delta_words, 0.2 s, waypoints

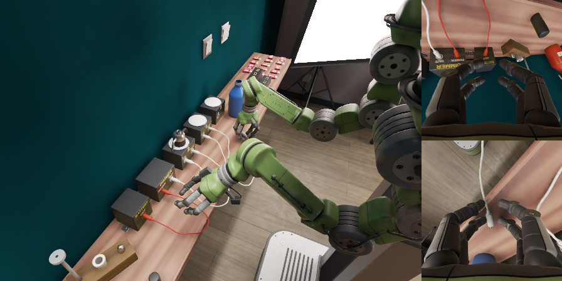R 174 747 849, 1 100 0, -95 1 -31, 21, tips 18 -19 147, 18 19 147, -18 18 147, -18 -18 147. L -62 599 393, -71 70 -3, -19 -23 -96, 26, tips 19 21 146, 18 -21 147, -18 -21 146, -18 20 147. Base. Camera 766, 1 68 74, 100 -2 0

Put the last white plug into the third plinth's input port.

R left 8 down 5 near 3 tipaway 0 close 1t500500500i500499500m500499500r500500500 L open 1t500501500i500499500m500500500r500500500 B500500500
